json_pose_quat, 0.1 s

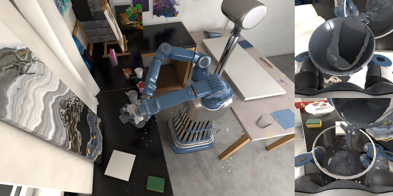R 603 212 137, 47 78 -41, 86 -51 0, 81, tips 0 -52 116, 15 52 117, -15 50 117. L 666 251 228, 57 -34 -75, -44 64 -63, 53, tips 0 38 116, 15 -39 118, -15 -36 117. Camera 604 714 972, -7 -61 -79, -99 16 -3
{"right": {"position": [0.603, 0.212, 0.137], "rotation": [0.268, -0.729, -0.416, -0.473], "gripper": 0.081, "thumb": [0.000, -0.052, 0.116], "index": [0.015, 0.052, 0.117], "middle": [-0.015, 0.050, 0.117]}, "left": {"position": [0.666, 0.251, 0.228], "rotation": [0.225, -0.324, 0.877, -0.276], "gripper": 0.053, "thumb": [0.000, 0.038, 0.116], "index": [0.015, -0.039, 0.118], "middle": [-0.015, -0.036, 0.117]}}

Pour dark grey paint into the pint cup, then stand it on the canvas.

{"right": {"gripper": 0.066, "thumb": [0.000, -0.049, 0.116], "index": [0.014, 0.048, 0.117], "middle": [-0.015, 0.048, 0.117]}, "left": {"gripper": 0.038, "thumb": [0.000, 0.031, 0.114], "index": [0.015, -0.032, 0.117], "middle": [-0.015, -0.031, 0.116]}}
